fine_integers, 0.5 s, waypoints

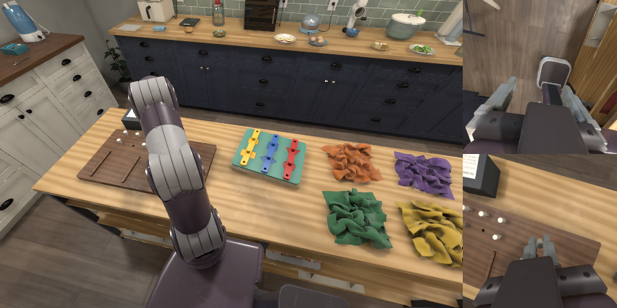R 362 -643 155, 20 -36 -91, -88 -47 0, 16. L 317 231 186, 0 0 -100, 0 -100 0, 94. Base. Head -78 51. Camera -43 -76 752, 13 -61 -78, -98 -21 0
36195,-64348,15496,24712,-14768,5340,1632,31685,23091,18635,31416,0,-43,9400,0,0,0,-13626,8957

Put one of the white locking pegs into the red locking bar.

16372,-68731,15449,21676,-18243,4561,912,31633,23080,18659,31415,0,-27,9400,-6,-1,-3,-13617,8957
